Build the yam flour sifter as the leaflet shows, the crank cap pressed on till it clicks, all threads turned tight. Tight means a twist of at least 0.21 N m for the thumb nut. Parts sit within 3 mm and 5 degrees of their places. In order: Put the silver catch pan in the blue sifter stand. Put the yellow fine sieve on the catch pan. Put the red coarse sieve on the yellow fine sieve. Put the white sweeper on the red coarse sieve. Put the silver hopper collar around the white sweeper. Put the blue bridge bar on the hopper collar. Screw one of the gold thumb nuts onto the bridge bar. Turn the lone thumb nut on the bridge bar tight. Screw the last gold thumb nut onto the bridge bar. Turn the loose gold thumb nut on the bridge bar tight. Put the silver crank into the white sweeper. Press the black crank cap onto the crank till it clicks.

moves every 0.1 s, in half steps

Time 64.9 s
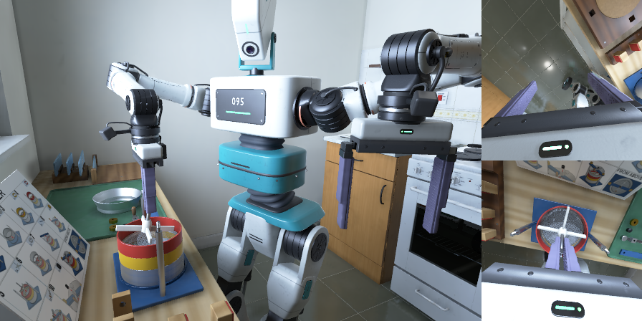C514 R445574421500600500450500587009e408491486 L561553360500600500400500508128e623484404

R501530502500498500500
R500530500
R500528500
R500526500
hold
hold
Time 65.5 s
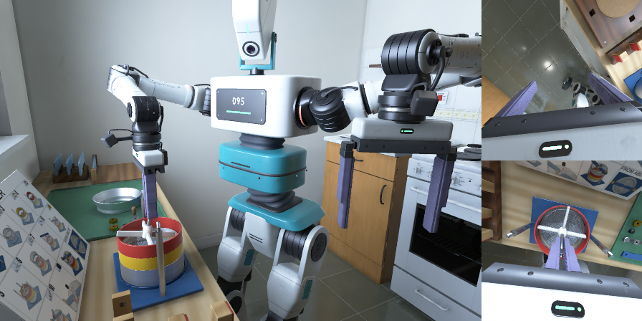C514 R445577422500600500450500587009e408493485 L561553361500600500400500508128e623484404

hold
R498510501
R498494501
R498474501
R500456500
R500454500
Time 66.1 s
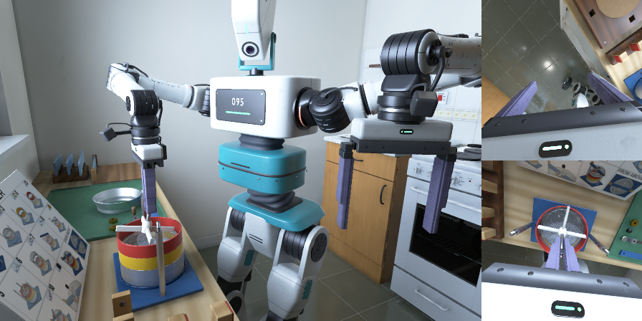C514 R445572422500600500450500587009e408491486 L561553360500600500400500508128e623484404

R499464498500504500500
R499482498500508500500
R498496497500512500500
R497510499500510500500
R497518499
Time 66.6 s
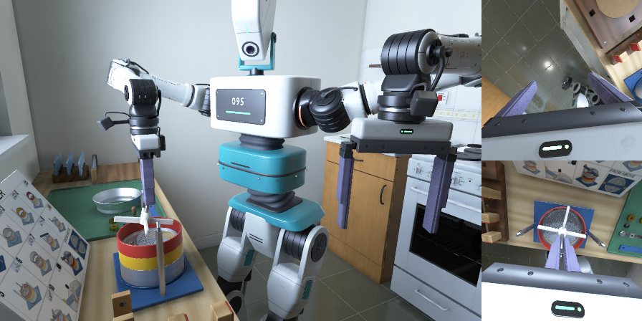C514 R444568421500600500456500590009e409489486 L561553360500600500400500508128e623484404

R500514500500502500500
hold
R500500500
hold
hold
R500500500502498496500
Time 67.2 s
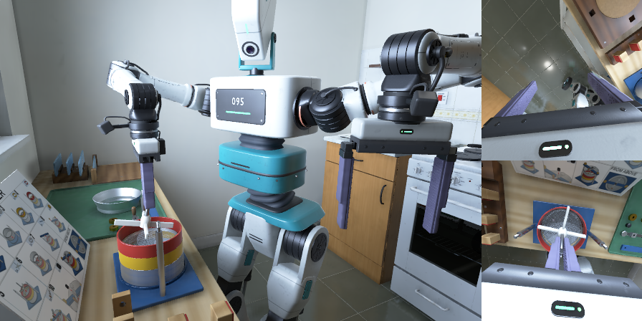C514 R444570421500600500457500590009e409490486 L561553360500600500400500508128e623484404

R503500501505494492500
R504500502505494490500
R504500502506494487500
R503500501507492489500
R504500502507492489500
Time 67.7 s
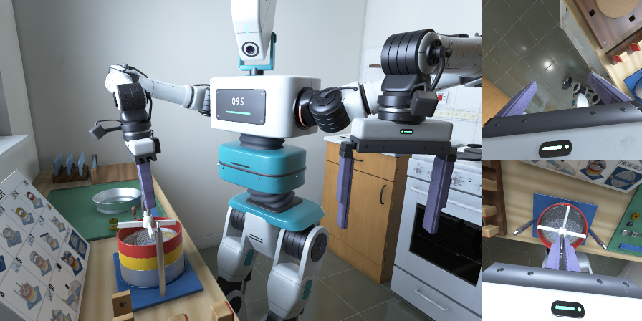C514 R445570422509599506452500588009e408493486 L561553360500600500400500508128e623484404

R506502501506494491500
R501504502503496493500
R500504500502498496500
R500502500
hold
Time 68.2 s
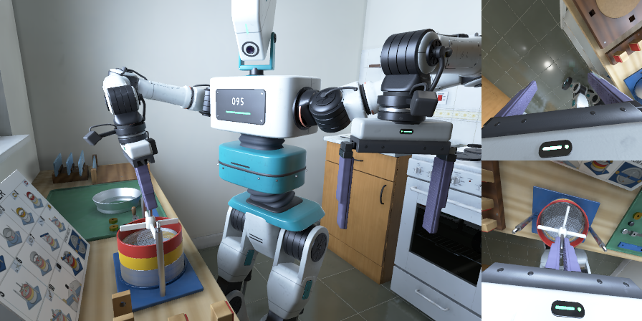C514 R445571422515598510449499586009e408495485 L561553360500600500400500508128e623484404

hold
R499512498
R496524498499500498500
R497530499
R498530501
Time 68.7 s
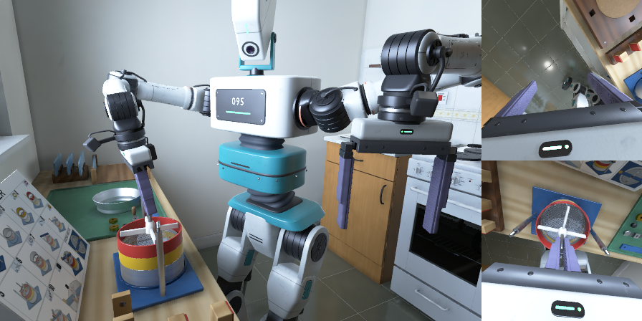C514 R445575422515598509449500586009e408497485 L561553360500600500400500508128e623484404

R500532500
R502528499
R500516500
Re502494499
hold
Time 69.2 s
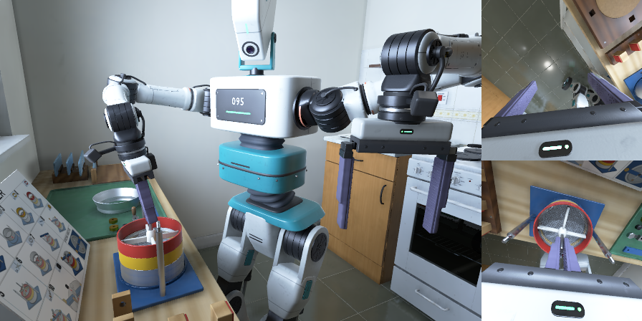C514 R445580422516598509449500586009e407500484 L561553360500600500400500508128e623484404

hold
R500504500501500502527
hold
hold
hold
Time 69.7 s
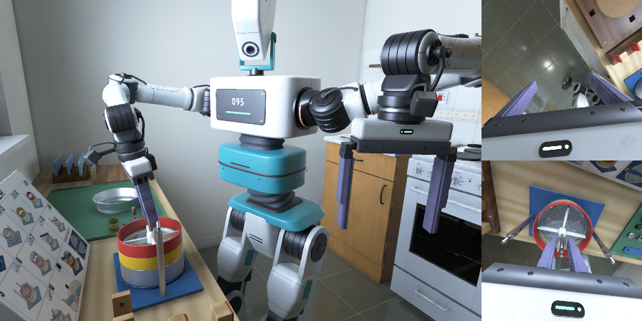C514 R445581422516598510449499586036e408500483 L561553360500600500400500508128e623484404

hold
hold
R500496500
R496478498
R492458495
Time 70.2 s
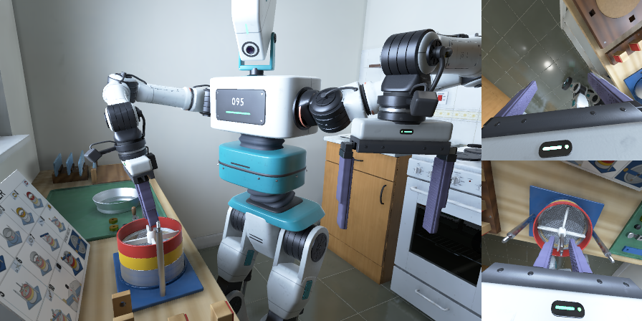C514 R445579421515598510449499586036e408498484 L561553360500600500400500508128e623484404

R489436493
R488426496
R484432505
R479448523501500502500
R466470552503500505500
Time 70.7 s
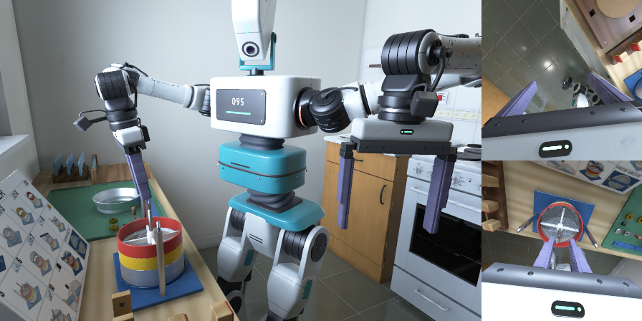C514 R441563422515598510449499586036e408491487 L561553360500600500400500508128e623484404

R451490577505500509500
R443502590508500509500
R441506591509502511500
R444508591509502511500
R444512591508500509500
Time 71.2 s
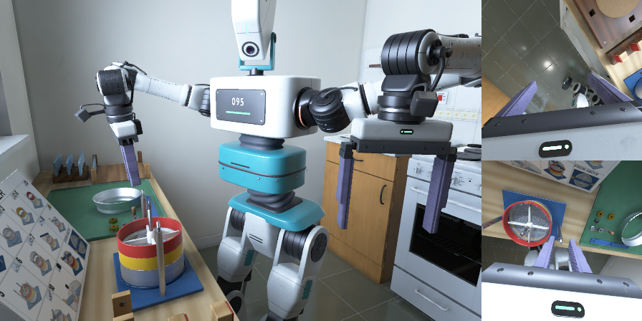C514 R428561443507599515450491586036e400489507 L561553360500600500400500508128e623484404

R444522589508500509500e485504575
R445534586506500510500e490506572
R449544581506500510500
R451552580508500509500
R450554578508500509500
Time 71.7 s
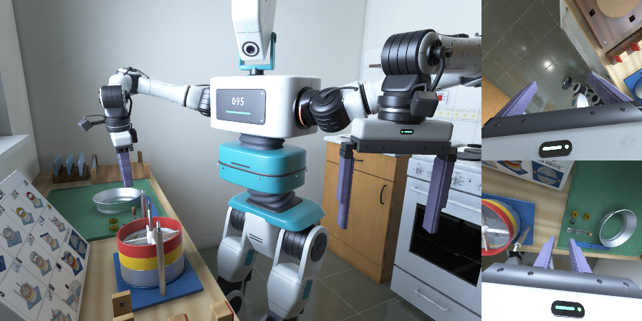C514 R412572469498598521452481585036e397493527 L561553360500600500400500508128e623484404

R450552578507502507500
R450552578507502507500
R451554580506500510500
R451554577506500510500
R451552577505500509500
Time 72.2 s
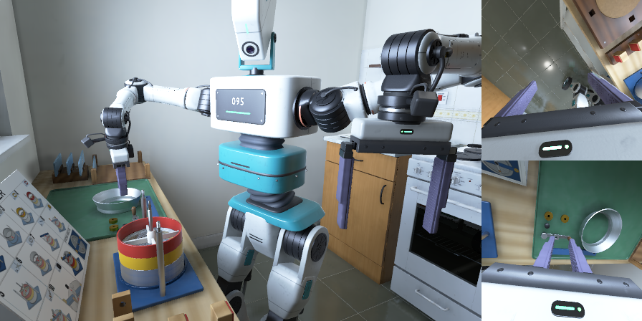C514 R398586490490596526454472584036e399502545 L561553360500600500400500508128e623484404

R451550577505500509500e517520553
R454550573505500509500e517522551
R464538555505500509500e514526541
R476526541
R487512520502500503500
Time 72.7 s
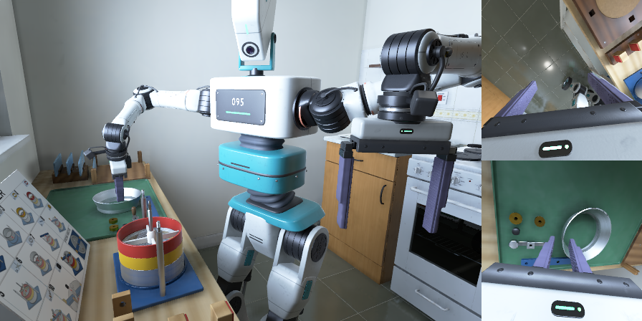C514 R387598507485594530456466583036e403508557 L561553360500600500400500508128e623484404

hold
hold
hold
hold
R498514504
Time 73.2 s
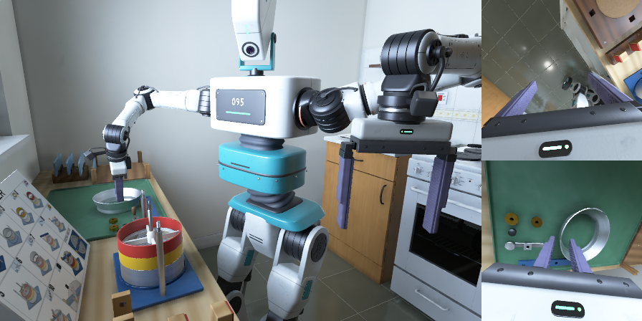C514 R387598508484594531457465583036e403508557 L561553360500600500400500508128e623484404

R495528508
R493538511
R494542513
R494540513
R496530509
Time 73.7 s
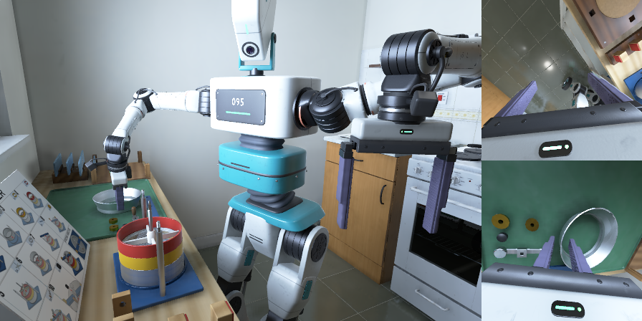C514 R385609511484594531457465583036e403511557 L561553360500600500400500508128e623484404

R497516507e502512503 Le500498500
R498504501
hold
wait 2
R500500500500500500464
hold
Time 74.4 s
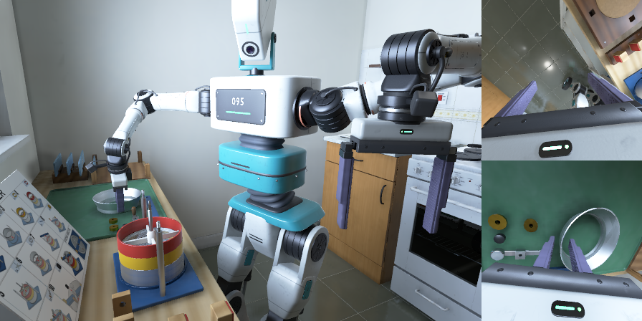C514 R385610512484594531457465583036e403512557 L561553360500600500400500508128e623484404

hold
hold
hold
hold
R500496500
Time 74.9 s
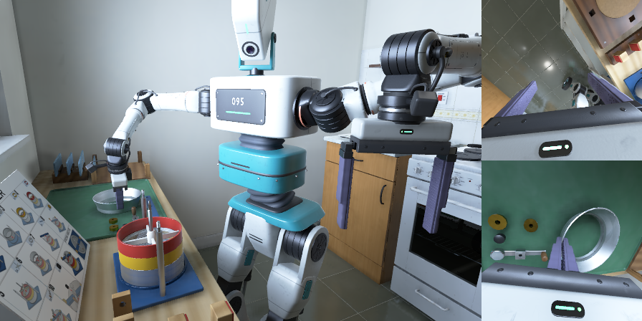C514 R385610512484594531457465583004e403512557 L561553360500600500400500508128e623484404

R500478500
R501456497
R506436491500498500500
R512426481500494500500
R524430459502482499500
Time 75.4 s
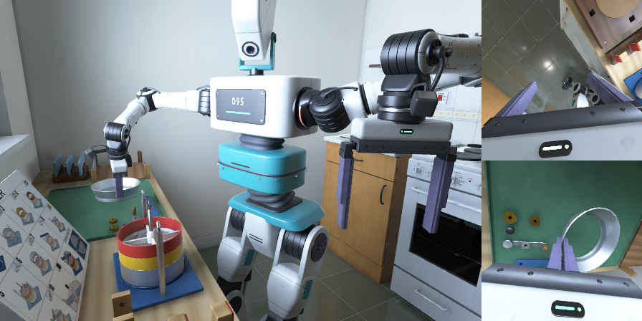C514 R387595508483594529453466582003e404510561 L561553360500600500400500508128e623484404

R536440440503470501500
R542444427503464501500
R549444423500464500500e478470434
R552442421500464500500
R555440421500462500500
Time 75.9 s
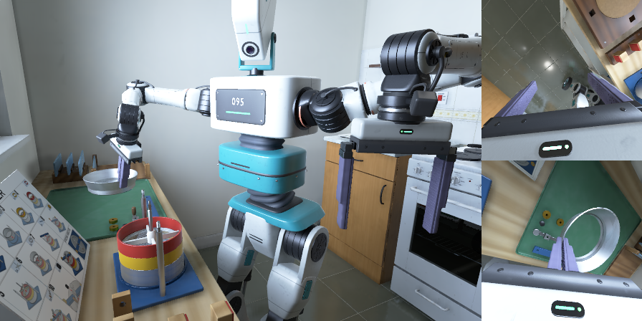C514 R400579488473594522429465561004e399503546 L561553360500600500400500508128e622484404

R558442422501462497500
R559442424499462498500
R558442426500462500500
R560444430500462500500e504458422
R563444431500464500500e509454424
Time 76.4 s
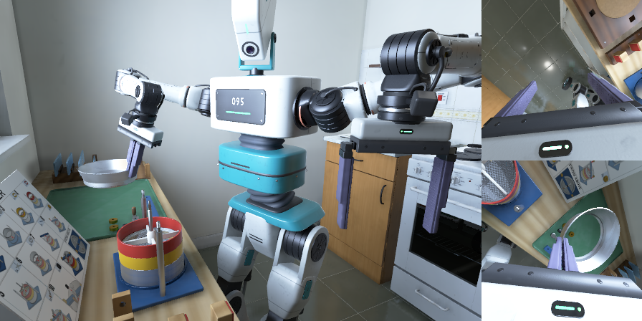C514 R416563468467594512412465532004e397493525 L561553360500600500400500508128e622484404

R564446432500466500500e515454425
R563456435500466500500
R565470438499464498500
R571482440499464498500
R573490439500464500500
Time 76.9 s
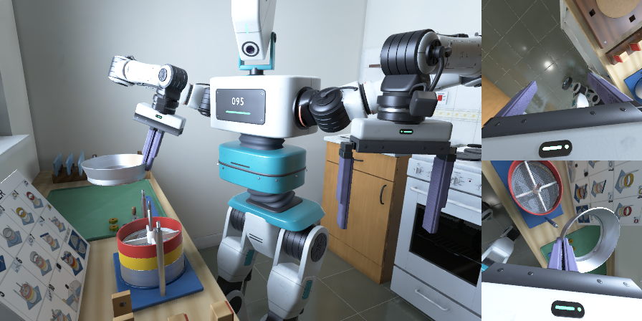C514 R434554451465594500406465501004e403484504 L561553360500600500400500508128e622484404

R573494439500462500500
R572496441499460498500
R577496443499462498500
R582498442498464501500e545486432
R576514448498466501500
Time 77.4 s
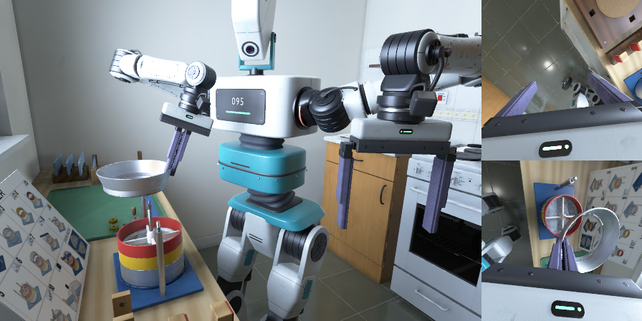C514 R453553436467594489411465470004e413482484 L561553360500600500400500508128e622484404

R564536458500470500500
R536570475499482498500
R513592490
R502582499
R501558502
